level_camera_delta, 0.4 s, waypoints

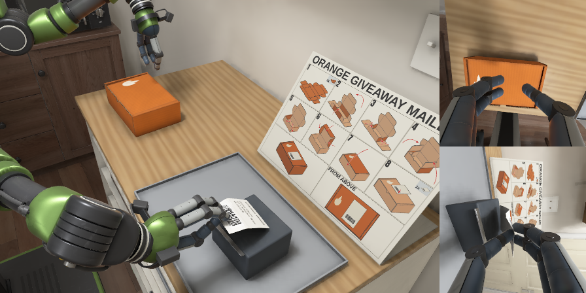R -2 480 414, 81 18 56, 15 -98 10, 0, tips 0 -6 145, 12 8 146, -12 5 147. L -195 452 983, 4 100 3, 55 0 -84, 29, tips 0 24 145, 12 -22 147, -12 -22 147. Base. Camera 624, 0 62 79, 100 -1 0

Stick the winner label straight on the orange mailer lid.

R467477565500500500500t500510495i500492496m500490495 L500500500500500500501t500500500i500500500m500500500 B500500500
